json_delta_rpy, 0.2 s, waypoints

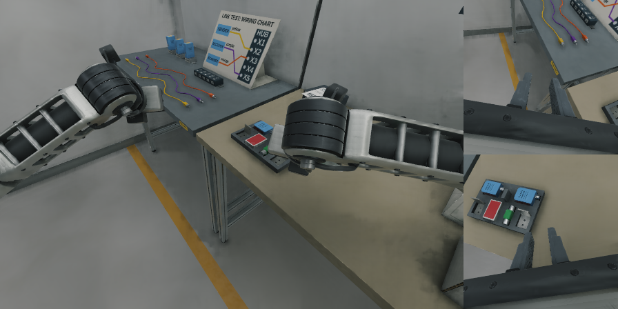R 452 -77 115, 65 -16 -74, -23 -97 1, 24. L 534 307 149, 77 28 -57, 34 -94 0, 30. Base. Head 10 42. Camera 122 14 395, 73 13 -67, 17 -98 0

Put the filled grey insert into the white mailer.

{"right": {"position": {"x": 0.1, "y": -0.3, "z": 0.0}, "rotation": {"roll": 0.1, "pitch": 0.0, "yaw": 0.0}}, "left": {"position": {"x": 0.4, "y": -0.7, "z": -0.2}, "rotation": {"roll": 0.1, "pitch": 0.1, "yaw": 0.1}}, "base": {"forward": -5.7, "left": -0.2, "turn_left": 3.1}}
